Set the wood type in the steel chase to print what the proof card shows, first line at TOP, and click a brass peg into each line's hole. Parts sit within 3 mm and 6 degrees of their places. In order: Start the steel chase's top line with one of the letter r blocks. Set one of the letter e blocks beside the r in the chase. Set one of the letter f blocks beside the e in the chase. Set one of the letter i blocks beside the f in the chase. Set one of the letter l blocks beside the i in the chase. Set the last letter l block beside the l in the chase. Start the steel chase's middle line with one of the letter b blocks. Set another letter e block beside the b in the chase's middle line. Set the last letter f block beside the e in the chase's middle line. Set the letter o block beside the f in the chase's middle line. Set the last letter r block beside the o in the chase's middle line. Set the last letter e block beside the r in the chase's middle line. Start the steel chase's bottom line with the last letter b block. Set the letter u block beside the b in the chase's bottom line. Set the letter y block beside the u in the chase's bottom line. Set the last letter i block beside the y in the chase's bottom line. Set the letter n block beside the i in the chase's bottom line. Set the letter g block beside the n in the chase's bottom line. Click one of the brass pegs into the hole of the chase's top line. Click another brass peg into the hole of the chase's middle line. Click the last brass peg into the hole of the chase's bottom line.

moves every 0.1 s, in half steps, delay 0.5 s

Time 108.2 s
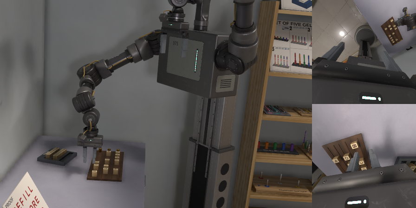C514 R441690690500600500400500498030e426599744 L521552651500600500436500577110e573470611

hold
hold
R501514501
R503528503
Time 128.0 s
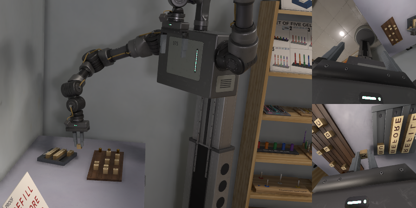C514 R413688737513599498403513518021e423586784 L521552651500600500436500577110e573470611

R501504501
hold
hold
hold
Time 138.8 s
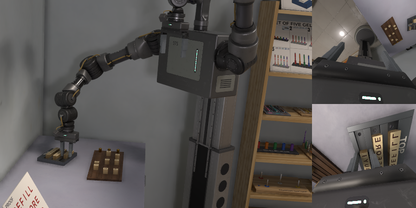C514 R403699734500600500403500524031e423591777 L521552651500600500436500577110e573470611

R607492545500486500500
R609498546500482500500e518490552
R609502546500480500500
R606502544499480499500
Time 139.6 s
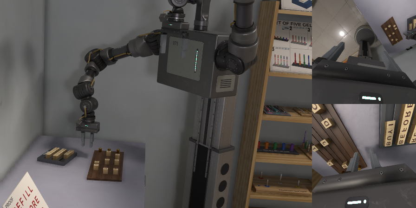C514 R432689746499600500401499511031e427584797 L521552651500600500436500577110e573470611

R522520509
R507514502500498500500
R500508500
hold
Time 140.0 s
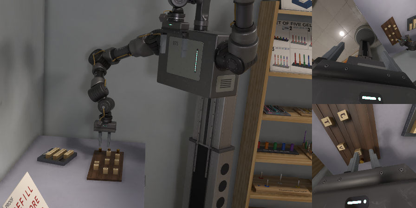C514 R451690754500600500400500497031e431586803 L521552651500600500436500577110e573470611

hold
R500500500
hold
hold
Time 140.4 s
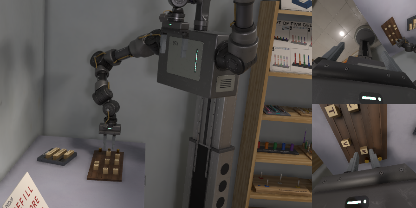C514 R454694755500600500400500495031e433588804 L521552651500600500436500577110e573470611

R501516499
R503528500
R501530501
R500522503
R500514500
hold
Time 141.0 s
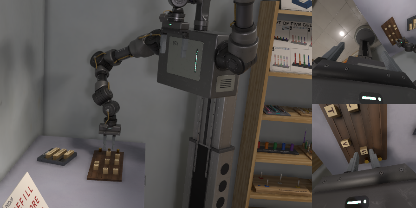C514 R454694755500600500400500495031e433589804 L521552651500600500436500577110e573469611

hold
R501500499
R501500499500500500469
hold
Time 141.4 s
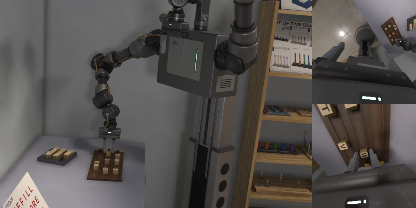C514 R454700755500600500400500495031e434592803 L521552651500600500436500577110e573470611

hold
hold
hold
hold
R500492500
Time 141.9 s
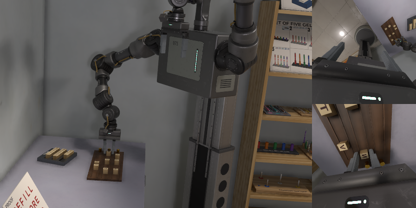C514 R454700755500600500400500495023e434592803 L521552651500600500436500577110e573470611

R500478500
R494460497
R485444492e483466502
R463444480501502499500e476466489
R435462462500506497500e474476475
R414484452500510494500
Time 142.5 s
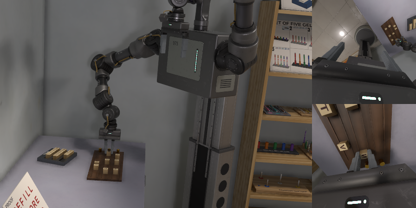C514 R454699755500600500400500495021e434591803 L521552651500600500436500577110e573470611

R406494446502512493500
R406498446500514492500
R406500446500516492500
R407500447500516492500
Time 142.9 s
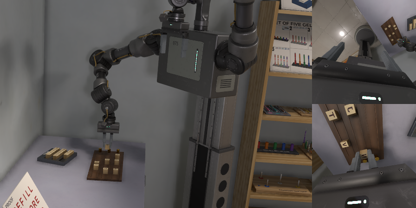C514 R449689752500600500400500496021e430585802 L521552652500600500436500577110e573470611

R406498446499516493500
R407500444499516493500
R414504449499516493500e482504421
R427510456500514494500
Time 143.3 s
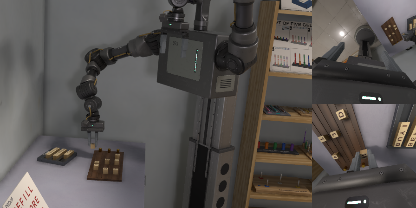C514 R429688741506600500400506505021e425585791 L520552651500600500436500577110e573470611

R445520470499512496500
R471522483499508499500
R490518495
R499510501
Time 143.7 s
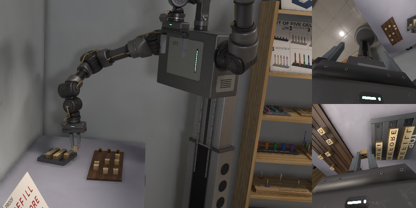C514 R410688730513599498402513516021e421586777 L521552651500600500436500577110e573470611

hold
R500502500
hold
hold
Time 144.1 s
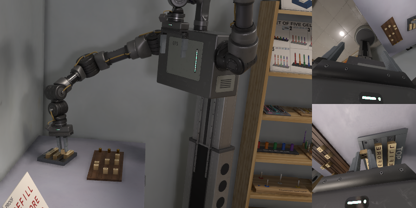C514 R400691724515599496404516524021e420589767 L520552651500600500436500577110e573470611

hold
hold
R501514507
R502528514
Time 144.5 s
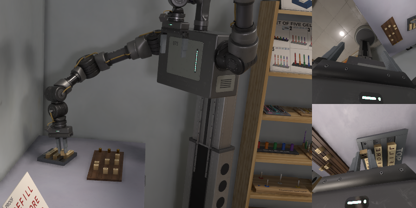C514 R400693724515599496404516523021e421589767 L521552651500600500436500577110e573470611

R504528513
R501518510
R498508507
R496504507
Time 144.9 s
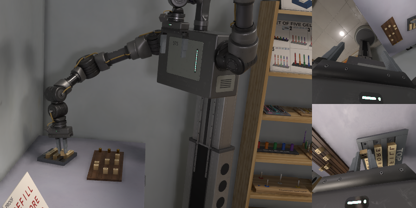C514 R400693725515599496404516524021e421590767 L521552651500600500436500577110e573470611

R497504508503500509500
R503508509505500517500
R505510512506500521500
R507512513505500520500
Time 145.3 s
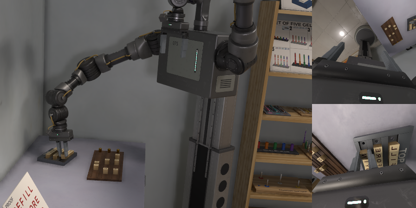C514 R401698727515599496404516523021e422592766 L521552651500600500436500577110e573470611

hold
R503504500501500504515
R501500499501500501509
R501500499500500500500
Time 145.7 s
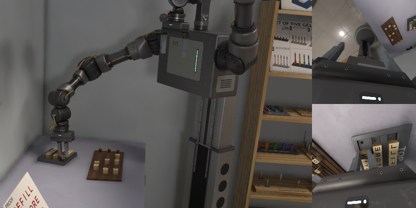C514 R401699729505600499403506524021e423592770 L521552651500600500436500577110e573470611

hold
R500498500
R500486500
R503470500
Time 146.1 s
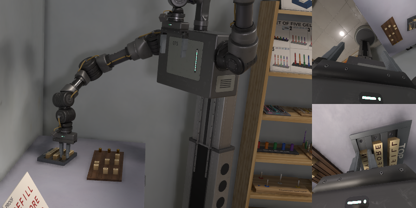C514 R401700729500600500403500524022e423593772 L521552651500600500436500577110e573470611

R514452492
R533446480
R559458464500496500500
R584480455500492500500e498500486
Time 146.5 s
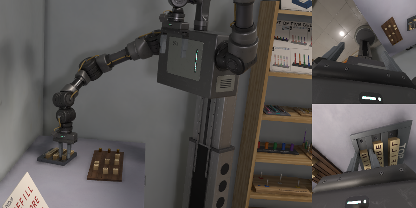C514 R402699729500600500403500524030e423592773 L521552651500600500436500577110e573470611

R594494448500488500500
R593498447500486500500
R594500445501484499500
R593500447501484499500
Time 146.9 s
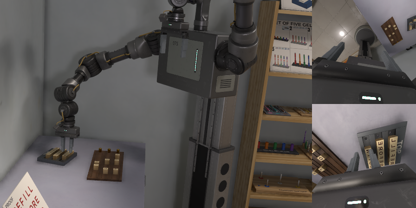C514 R408690726500600500403500523030e422589776 L521552651500600500436500577110e573470611

R591500448500484500500
R594500448500484500500
R591502448500484500500e514526430
R585506451500484500500e511518424
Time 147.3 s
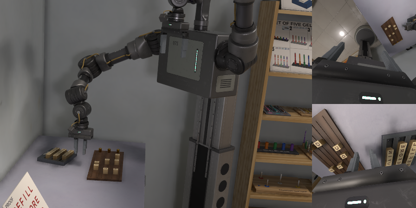C514 R427689715500600500401500513030e422592769 L521552651500600500436500577110e573469611

R565516461501488499500e508508435
R543524476501492499500e512510457
R520520489e509510483
R506514497499498499500e506508497
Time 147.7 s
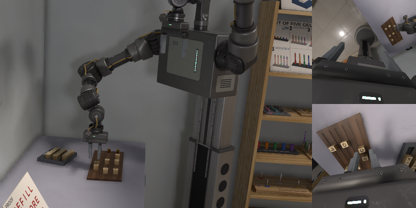C514 R447689704499600500400499502030e425598756 L521552651500600500436500577110e573469611

R500506500
hold
R501500499
hold
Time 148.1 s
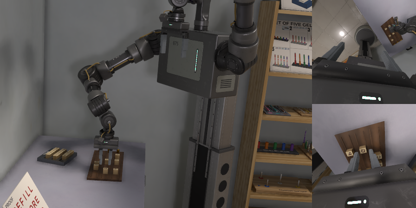C514 R457693698500600501400500496030e427601746 L521552651500600500436500577110e573469611

hold
hold
hold
R501516501
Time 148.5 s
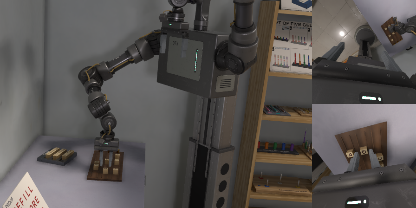C514 R456694698500600500400500495030e427601747 L521552651500600500436500577110e573470611

R501528501
R501530501
R500522500
R500514500
R500506500
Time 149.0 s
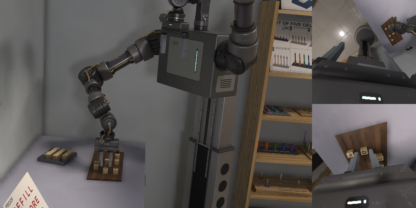C514 R457694698500600500400500495030e428602747 L521552651500600500436500577110e573469611

R500502500
hold
hold
R500500500500500500470
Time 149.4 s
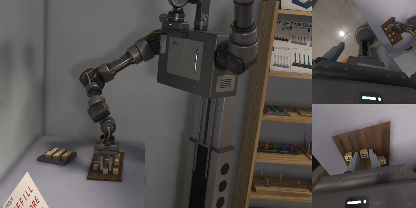C514 R457700698500600500400500495030e429604747 L521552651500600500436500577110e573470611

hold
hold
hold
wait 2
R500496500
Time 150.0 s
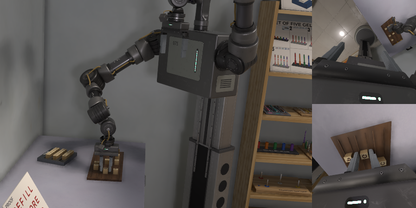C514 R457700698500600500400500495030e430604747 L521552651500600500436500577110e573470611

R500484500
R499470501
R490452504
R476442509
R445452521501502499500
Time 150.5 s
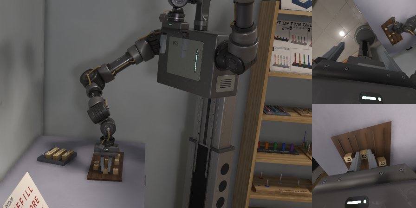C514 R457700698500600500400500495021e430604747 L521552651500600500436500577110e573470611

R418474532502506496500
R400490539500512494500e475460559
R397496541499514493500
R400498539499516493500
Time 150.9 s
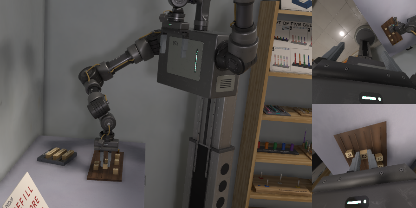C514 R454691699500600499400500495021e426599749 L521552651500600500436500577110e573470611

R401500537500516492500
R402500536499516493500
R401500537499516493500
R402502536499516493500
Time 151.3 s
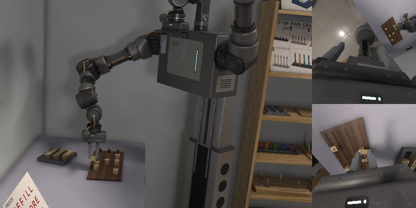C514 R435687706504600500400504502021e421591760 L521552651500600500436500577110e573470611

R410506532497516491500
R433516524497514494500
R458522517500510497500
R481520509501504499500
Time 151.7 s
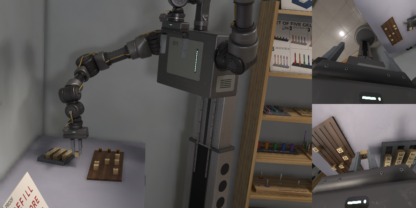C514 R415688714510599499401510514021e420587766 L521552651500600500436500577110e573470611

R494514503
hold
R500504500
hold
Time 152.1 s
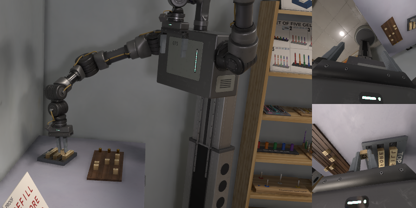C514 R400690720515599496404515523021e420588763 L520552652500600500436500577110e573470611

hold
hold
R504514507
R504526513
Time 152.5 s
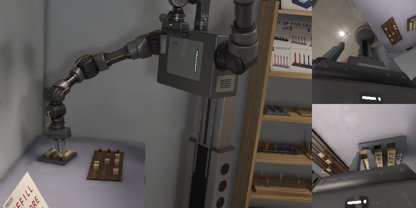C514 R399692720515599496404516523021e420589761 L521552651500600500436500577110e573470611

R504528513
R501518507
R498510507
R496504507
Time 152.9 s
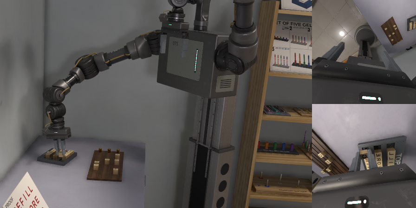C514 R399693720515599496404516523021e420589761 L521552651500600500436500577110e573470611

R498504507503500509500
R503508509505500517500
R505510512505500523500e500496533
R505510512502500520500
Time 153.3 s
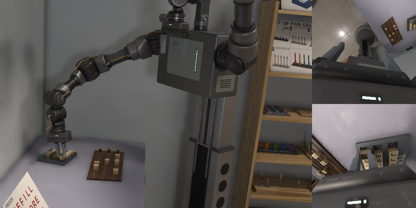C514 R399698723515599496404516523021e421592761 L521552651500600500436500577110e573470611

R504508507502500511500
R503504503501500504515
R501500499501500501506
hold
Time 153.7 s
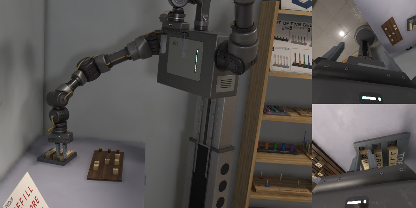C514 R400699724505600499403505524021e422592765 L521552651500600500436500577110e573470611

hold
R500498500
R500486500
R503470503
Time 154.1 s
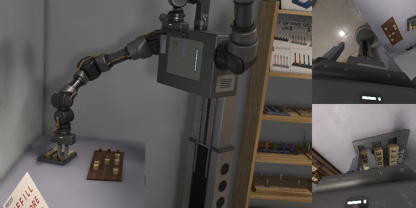C514 R400700725500600500403500524026e422592767 L521552651500600500436500577110e573469611

R512452513
R527448526
R544460544
R560478559
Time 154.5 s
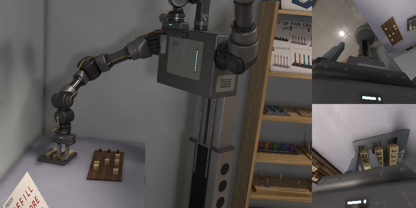C514 R400699725500600500403500524027e422591768 L521552651500600500436500577110e573469611

R567492566
R567498566
R567500566
R566502565e519482562
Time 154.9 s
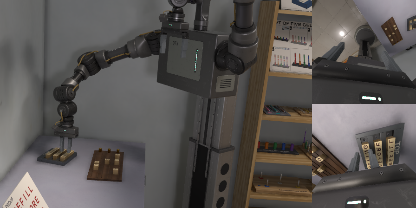C514 R405690730499600500403499524027e421585778 L521552651500600500436500577110e573469611

R568502568
R568500568
R567502566
R563506565
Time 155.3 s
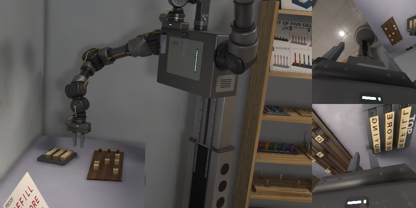C514 R419689744499600500403499524027e425583793 L521552651500600500436500577110e573469611

R549516550
R534522534
R516520515
R504514504
